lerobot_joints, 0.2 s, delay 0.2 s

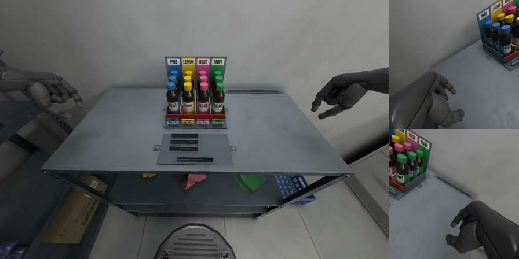R joints 122 82 -84 116 93 -80 39, 433 -341 1055, 0 17 -98, 100 1 0, 7, tips 15 31 124, 16 63 126, 6 43 74, -10 40 66, -21 39 60. L joints 126 85 -87 117 93 -81 38, 424 359 1056, 1 -17 -98, -100 -2 -1, 22, tips 15 -21 124, 15 -73 126, 6 -43 74, -10 -40 66, -22 -39 59. Torso joints 207. Base. Head 2 40. Camera 140 2 1290, 67 2 -74, 3 -100 0
{"right_j1.pos": 122.4, "right_j2.pos": 82.0, "right_j3.pos": -84.3, "right_j4.pos": 116.4, "right_j5.pos": 92.5, "right_j6.pos": -80.1, "right_j7.pos": 39.1, "right_grip.pos": 7, "right_thumb_x.pos": 15.1, "right_thumb_y.pos": 31.1, "right_thumb_z.pos": 124.2, "right_index_x.pos": 15.8, "right_index_y.pos": 62.6, "right_index_z.pos": 125.7, "right_middle_x.pos": 5.8, "right_middle_y.pos": 43.1, "right_middle_z.pos": 73.7, "right_ring_x.pos": -9.6, "right_ring_y.pos": 40.2, "right_ring_z.pos": 66.0, "right_little_x.pos": -20.9, "right_little_y.pos": 38.7, "right_little_z.pos": 59.9, "left_j1.pos": 126.1, "left_j2.pos": 85.0, "left_j3.pos": -87.1, "left_j4.pos": 116.6, "left_j5.pos": 92.9, "left_j6.pos": -80.9, "left_j7.pos": 37.8, "left_grip.pos": 23, "left_thumb_x.pos": 15.2, "left_thumb_y.pos": -21.1, "left_thumb_z.pos": 124.5, "left_index_x.pos": 15.2, "left_index_y.pos": -72.7, "left_index_z.pos": 125.6, "left_middle_x.pos": 6.4, "left_middle_y.pos": -43.4, "left_middle_z.pos": 73.9, "left_ring_x.pos": -9.7, "left_ring_y.pos": -40.4, "left_ring_z.pos": 66.0, "left_little_x.pos": -21.6, "left_little_y.pos": -39.4, "left_little_z.pos": 59.2, "t1.pos": 206.5, "forward.pos": 0.0, "left.pos": 0.0, "turn_left.pos": 0.0, "pan.pos": 1.6, "tilt.pos": 40.3}

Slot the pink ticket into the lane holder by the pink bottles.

{"done": true}
